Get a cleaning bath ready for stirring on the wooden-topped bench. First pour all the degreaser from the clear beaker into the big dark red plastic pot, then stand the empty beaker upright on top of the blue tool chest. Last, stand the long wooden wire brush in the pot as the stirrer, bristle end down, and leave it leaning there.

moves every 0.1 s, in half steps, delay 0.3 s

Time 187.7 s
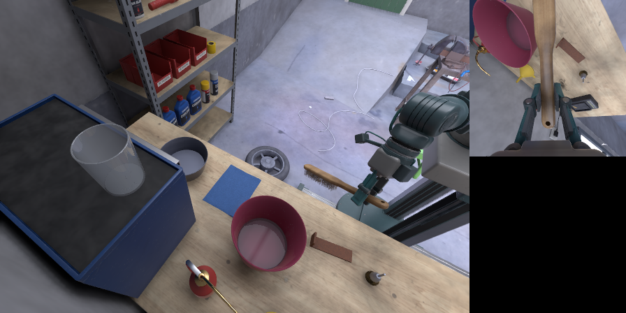C552 R584618312477590463592533522020e620576343

R387458457470532490500
R386460453470532490500
R384462454468532490500
R385464456468532490500
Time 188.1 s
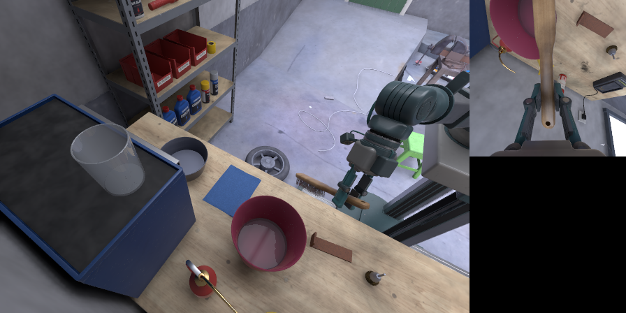C552 R565609304474583451596528497020e604570342

R387470455469530492500
R393496454469528492500
R405528455469526494500
R430566463471518498500
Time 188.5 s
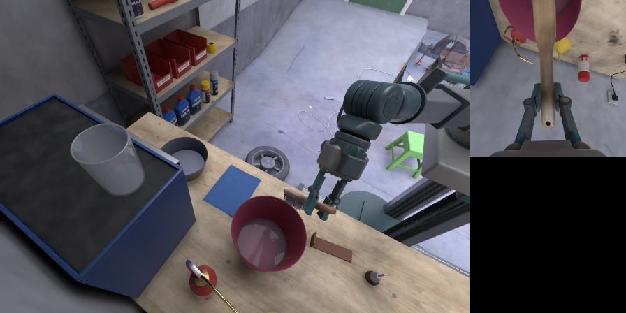C552 R544602296469574441595519474020e586567339

R456592472476512501500
R479608479480506503500
R492614483484502504500
R496606484488500504500
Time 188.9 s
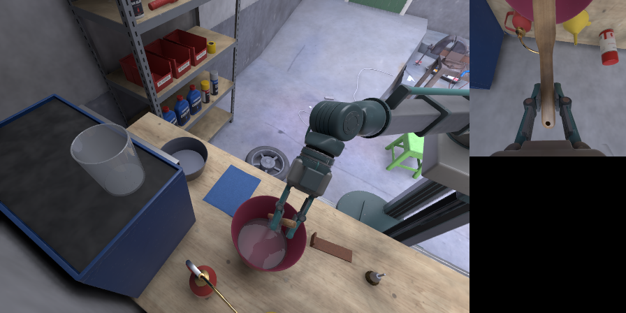C552 R528608288462563432590509458020e573575336

R498592484490500503500
R496572482492500501500
R496556482494500501500
R496542482496500501500
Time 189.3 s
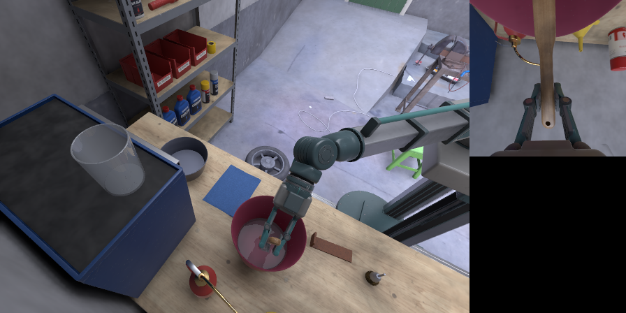C552 R526628285460555427589507456020e572596335

R496534484
R498520488498500500500
hold
hold
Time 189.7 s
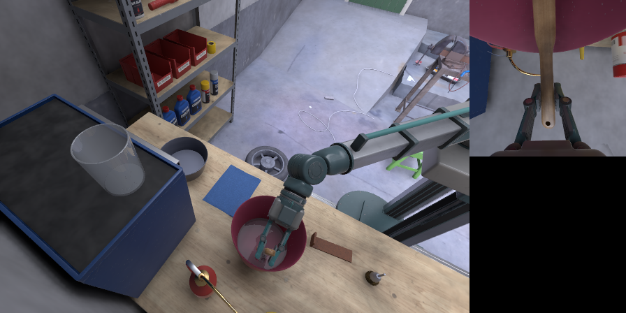C552 R525638282459552425589506456020e571608334

hold
R500500502
R500504502
R500510500
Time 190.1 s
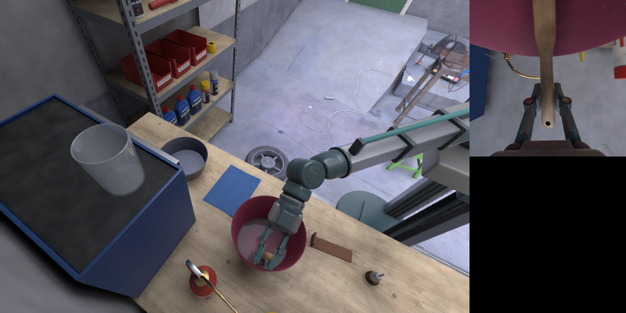C552 R525640280459552425589505456020e571611333

R500512500
R500514500
R500512500
R500500500
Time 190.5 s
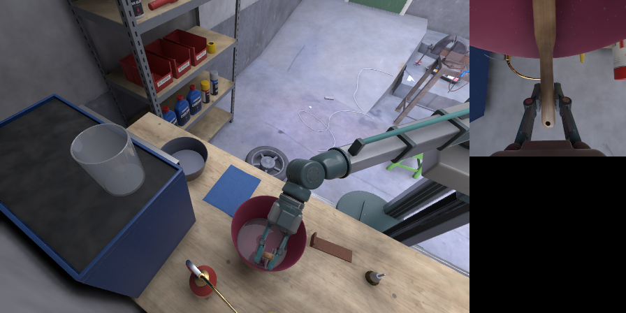C552 R525641281459552425589505456020e571612333

hold
hold
hold
hold
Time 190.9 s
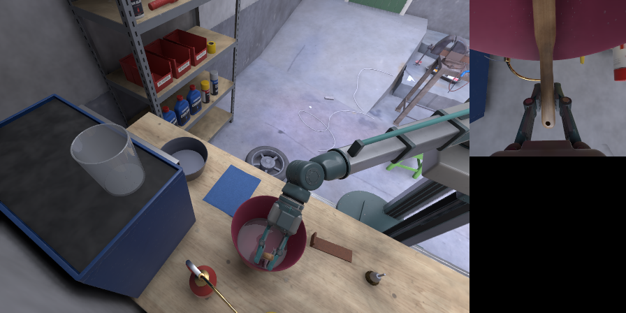C552 R525642281459552425589505456020e571613333

hold
R500500500500500500527
hold
hold
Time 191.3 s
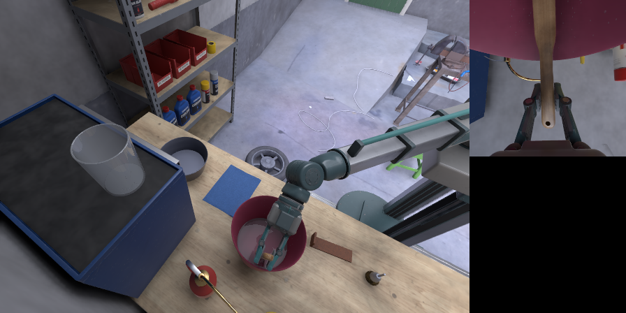C552 R525642280459552425589505456020e571613333

hold
hold
hold
hold
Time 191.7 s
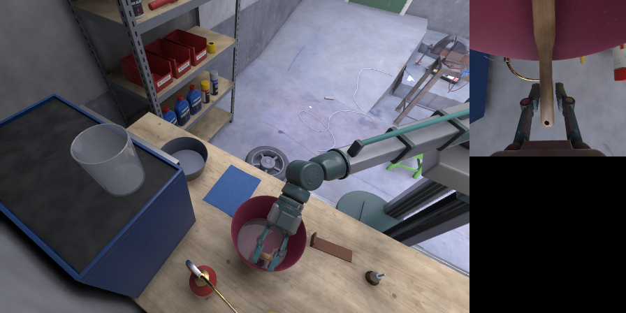C552 R525642281459552425589505456035e571613333

R506492511
R514482526500500500507
R524462545
R533440560500500500512
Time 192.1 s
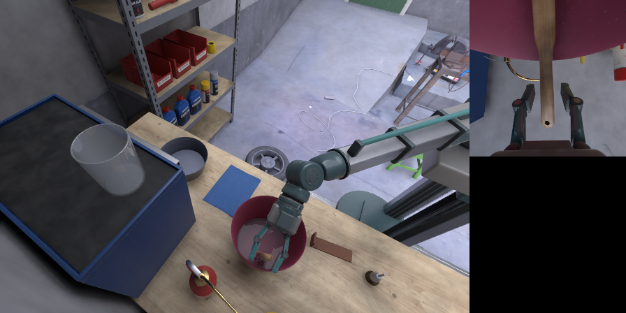C552 R525642281459552425589505456047e571613333

R533418562
R530400556500500500510
R525392547
R521390537500500500503
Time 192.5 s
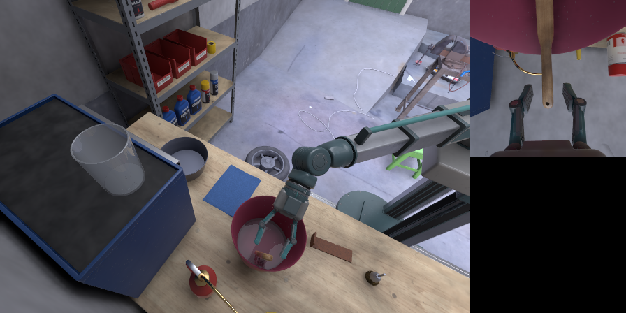C552 R529634289459552425589505456059e575608339

R516406530
R511428523
R506458513
R503480506
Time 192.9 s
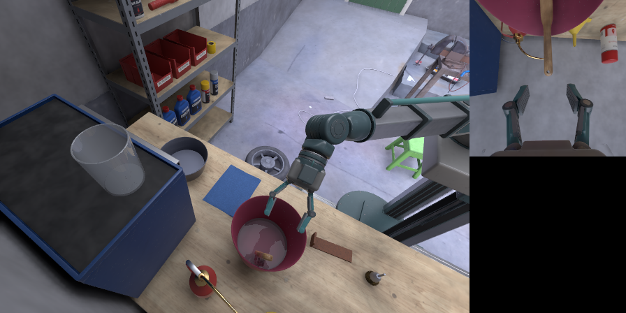C552 R534615297459552425589505455067e580591347

hold
hold
hold
hold
